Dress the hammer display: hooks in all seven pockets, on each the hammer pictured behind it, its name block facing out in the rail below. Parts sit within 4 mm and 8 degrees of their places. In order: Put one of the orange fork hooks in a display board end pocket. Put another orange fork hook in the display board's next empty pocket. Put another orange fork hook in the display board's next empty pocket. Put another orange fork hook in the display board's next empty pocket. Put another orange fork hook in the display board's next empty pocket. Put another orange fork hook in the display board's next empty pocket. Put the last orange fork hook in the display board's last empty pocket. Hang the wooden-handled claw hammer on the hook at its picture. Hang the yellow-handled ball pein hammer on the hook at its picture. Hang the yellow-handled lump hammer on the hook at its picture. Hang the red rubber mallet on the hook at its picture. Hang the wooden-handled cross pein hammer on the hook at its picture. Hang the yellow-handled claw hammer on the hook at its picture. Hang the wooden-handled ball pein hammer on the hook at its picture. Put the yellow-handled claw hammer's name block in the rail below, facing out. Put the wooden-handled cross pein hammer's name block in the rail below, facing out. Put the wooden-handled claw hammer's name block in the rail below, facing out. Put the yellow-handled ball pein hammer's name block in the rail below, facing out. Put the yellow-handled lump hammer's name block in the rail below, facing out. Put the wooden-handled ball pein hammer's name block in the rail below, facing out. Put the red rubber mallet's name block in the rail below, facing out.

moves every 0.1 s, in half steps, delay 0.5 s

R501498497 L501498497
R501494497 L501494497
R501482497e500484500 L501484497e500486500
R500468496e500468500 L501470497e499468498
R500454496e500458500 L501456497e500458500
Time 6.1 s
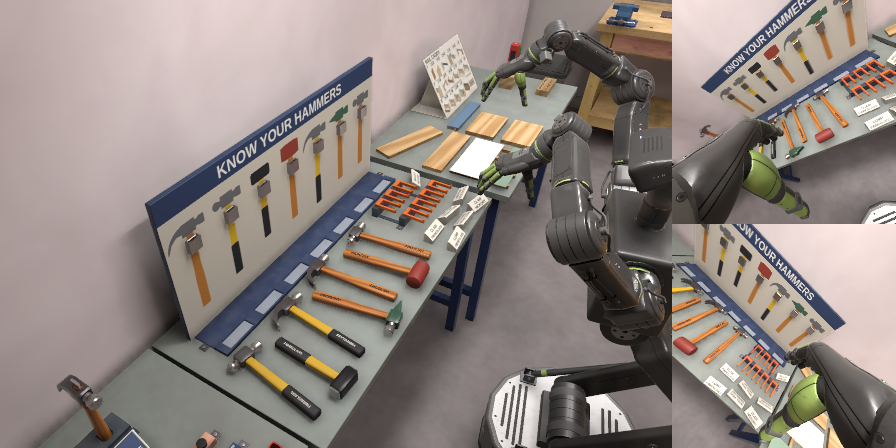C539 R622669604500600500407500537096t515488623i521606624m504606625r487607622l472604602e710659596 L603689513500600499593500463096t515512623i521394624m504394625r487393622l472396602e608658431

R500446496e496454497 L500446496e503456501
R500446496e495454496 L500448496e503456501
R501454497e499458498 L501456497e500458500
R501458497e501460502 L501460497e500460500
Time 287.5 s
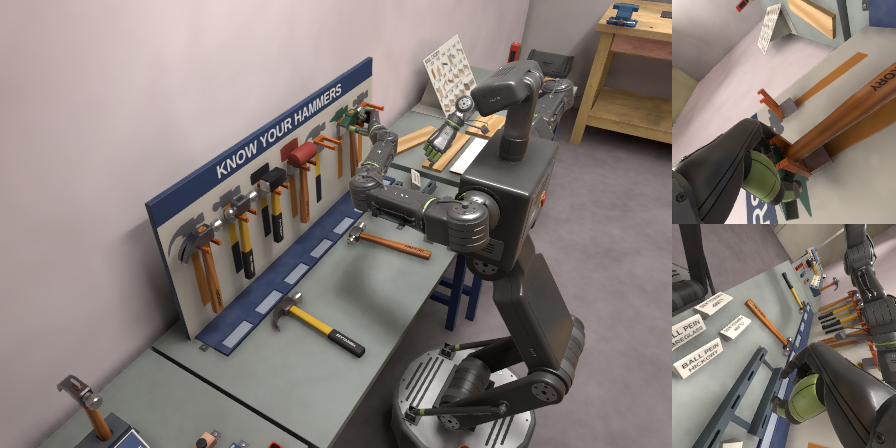C539 R583748644471594519446500416017t515525624i516569625m506544575r490540566l479539560e675681633 L511711653416502555445500416035t517488624i515419625m506456574r490459566l479461560e517702533

L503504494497502495500t495504500
L506504495494500485500
L508502494494500476500
L510502493496502475500t498503500
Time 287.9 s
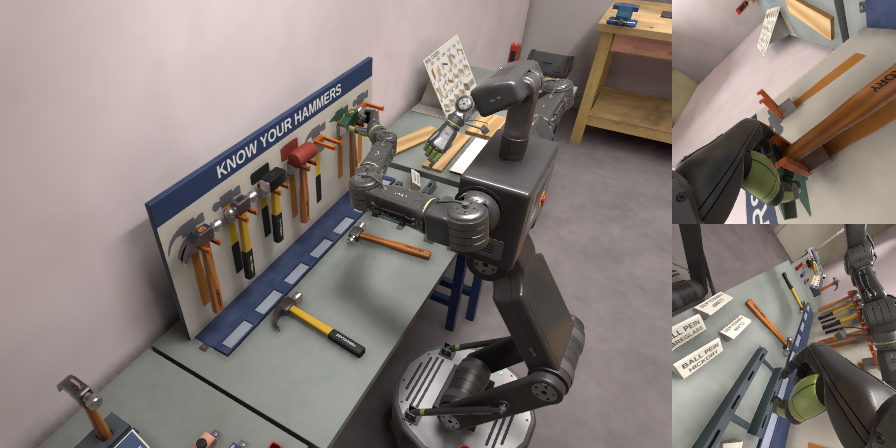C539 R583748644471594519446500416017t515525624i516569625m506544575r490540566l479539560e675681633 L510711652417502555445498417035t515488624i515418625m506456574r490459566l479461560e516701532

L509502491499500476500t501500500
L512502494501498484500t504499500
L520504494503496492500t504498500i500499499
L529502487501496502500i501501500e507504505
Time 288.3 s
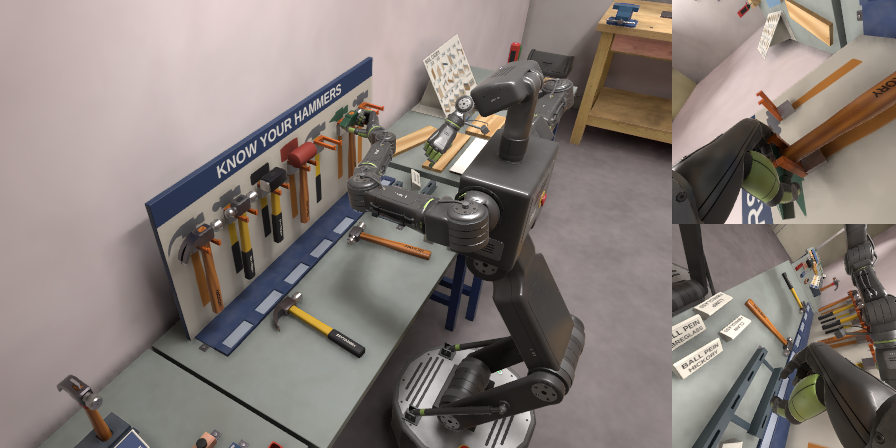C539 R583748644471594519446500416017t515525624i516569625m506544575r490540566l479539560e675681633 L511713652418510556444500417038t512490624i514417626m506456574r490459566l479461560e515700531

L538500478500498509500e503502501
L538496473500498513500e500500500
L535496473500498513500i501501500
L522494482500500509500
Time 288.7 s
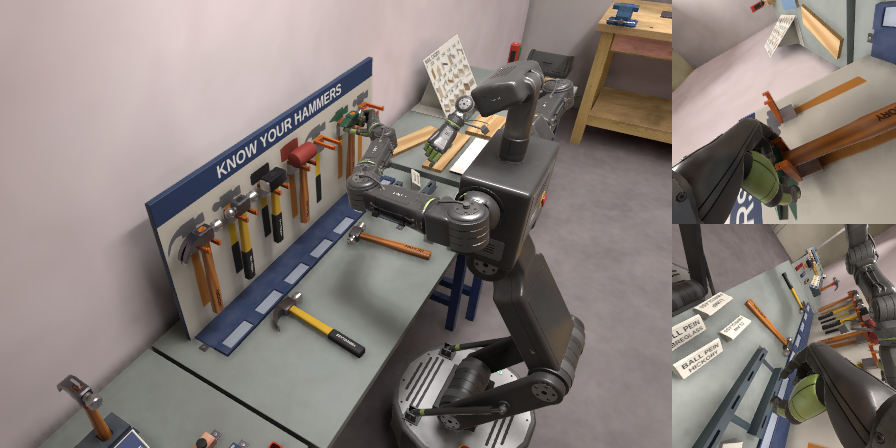C539 R583748644471594519446500416017t515525624i516569625m506544575r490540566l479539560e675681633 L513714651420522555445507417040t513491624i513415625m506456574r490459566l479461560e515701531

L509494491
hold
L501498497
hold
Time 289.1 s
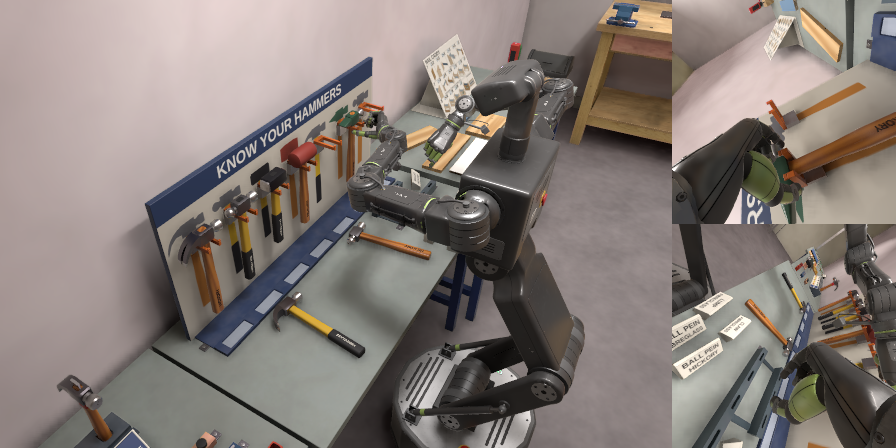C539 R583748644471594519446500416017t515525624i516569625m506544575r490540566l479539560e675681633 L521714647418517554446504416038t515490624i514416625m506456574r490459566l479461560e515701531

hold
L504496495
L510496493
L519498485
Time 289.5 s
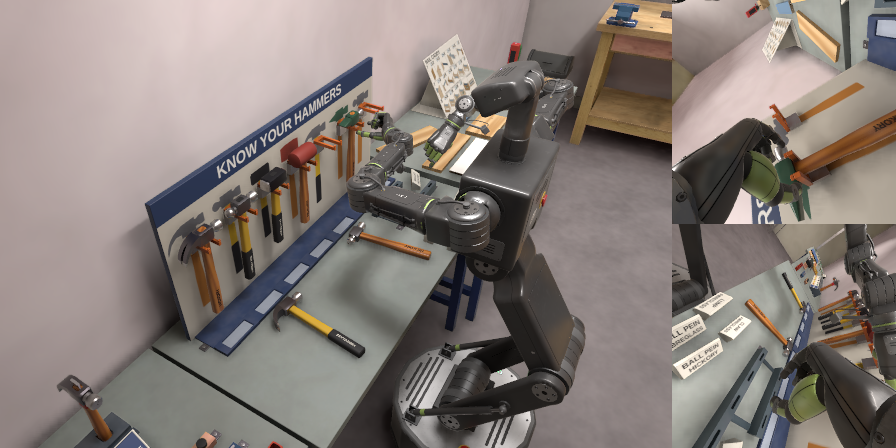C539 R583748644471594519446500416017t515525624i516569625m506544575r490540566l479539560e675681633 L522713645417515554446502416038t515490624i515417625m506456574r490459566l479461560e515701531

L527498479
L528498476
L526498480
L518498486
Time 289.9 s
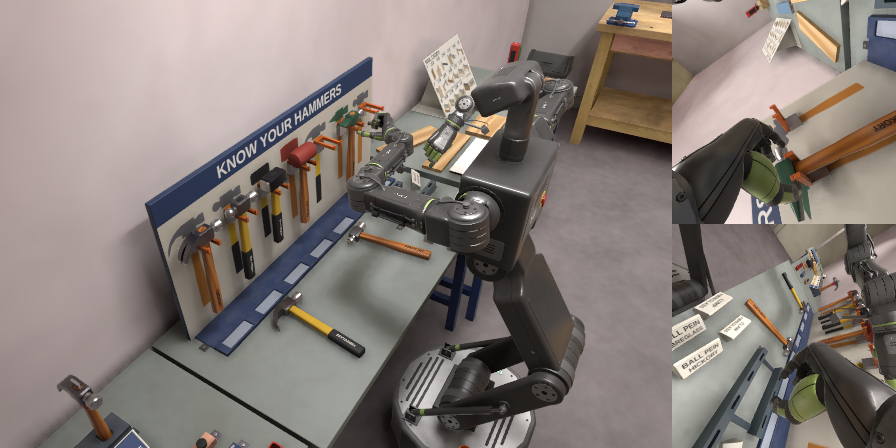C539 R583748644471594519446500416017t515525624i516569625m506544575r490540566l479539560e675681633 L523713645417515554446502416038t515490624i515417625m506456574r490459566l479461560e515701531

L512498492
L505498493
L503496494
hold
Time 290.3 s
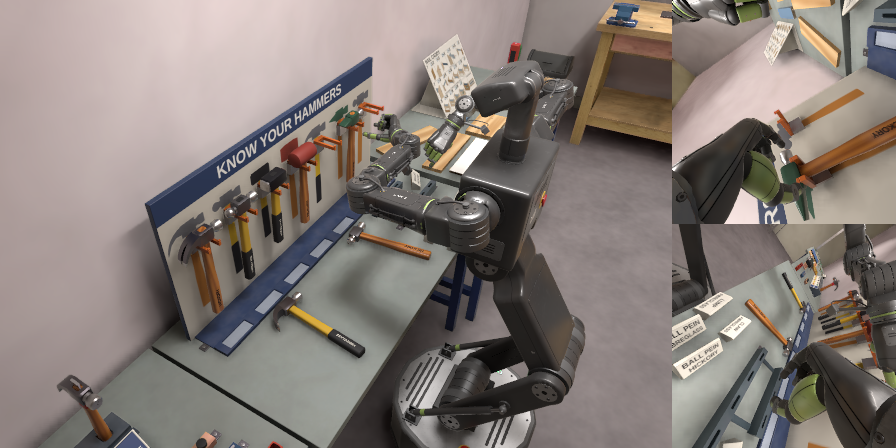C539 R583748644471594519446500416017t515525624i516569625m506544575r490540566l479539560e675681633 L529713641417515554446502416038t515490624i515417625m506456574r490459566l479461560e515702530

L501496497
hold
hold
hold
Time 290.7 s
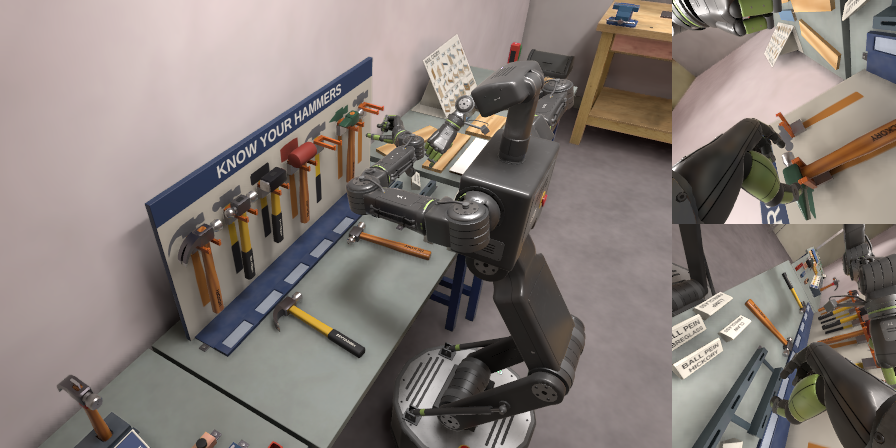C539 R583748644471594519446500416017t515525624i516569625m506544575r490540566l479539560e675681633 L531713640417515554446502416038t515490624i515417625m506456574r490459566l479461560e515703530

Lt500502501i501496501m500500505
Lt500509501i503489501m499498521
Lt500516500i505485501m498478542
Lt500518498i506483498m499445543
Lt500513498i506489498m501447527
Lm502465508
Li502496499m501483500
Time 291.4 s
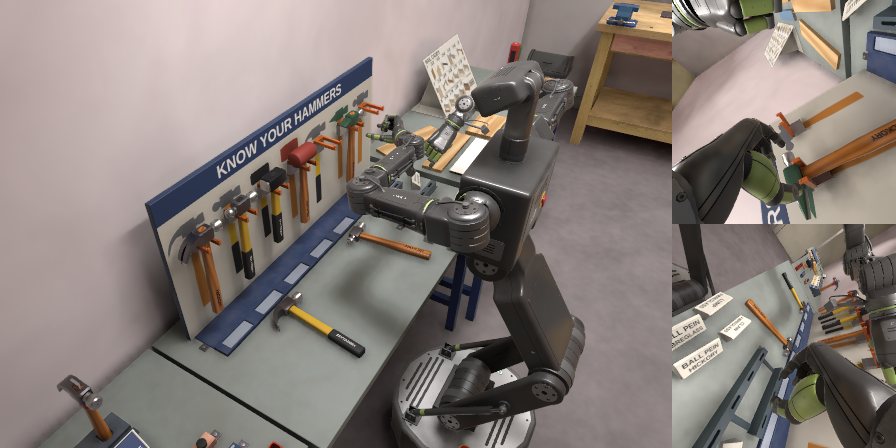C539 R583748644471594519446500416017t515525624i516569625m506544575r490540566l479539560e675681633 L531713640417515554446502416043t515493625i516412626m506457582r490459566l479461560e515703530

hold
L499498494t500495501i500506501m500506499
L494502480495500491500t500484501i500512501m500511500
L490506463489500483500i500511500m500512500
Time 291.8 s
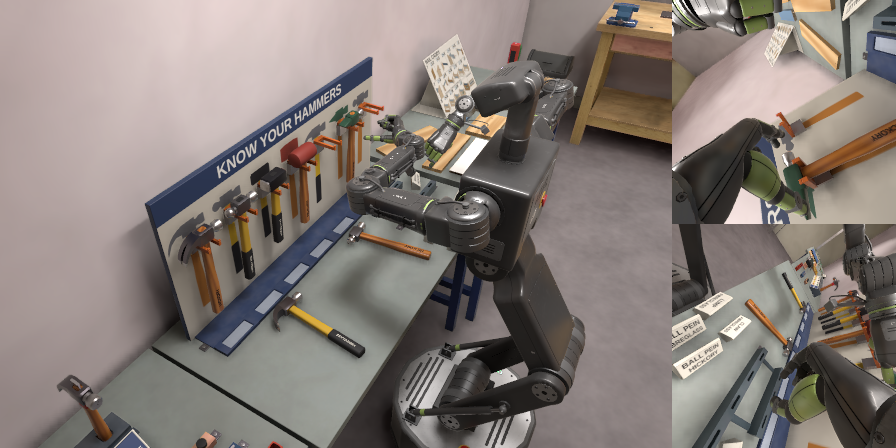C539 R583748644471594519446500416017t515525624i516569625m506544575r490540566l479539560e675681633 L531713640417515554446502416096t515511623i523396625m506402626r490459566l479461560e515703530

L482510444482500473500t500488500m500512500
L475516425477502465500t500488500i500508499m500512500e454482447
L473520408472502456500t500486500i500511500m500512500e445476429
L470522394469502453500t500488500i500512500m500512500
